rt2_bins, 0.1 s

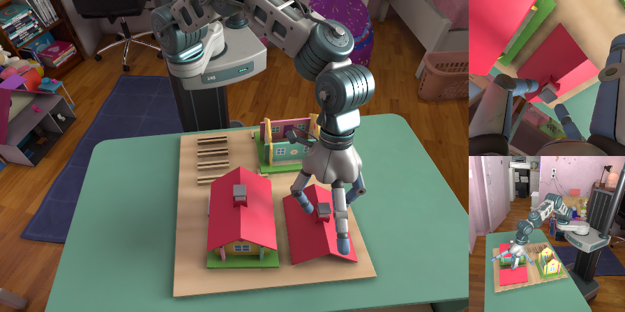R 722 67 119, 26 -9 -96, 33 94 0, 47, tips 0 -33 157, 124 0 138, 0 33 157, -124 0 139. Camera 970 -201 683, -61 19 -77, 35 94 -5

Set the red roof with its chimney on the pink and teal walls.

0 128 128 121 128 128 128 180 128 128 128 128 128 128 128 128 128 128 128 128
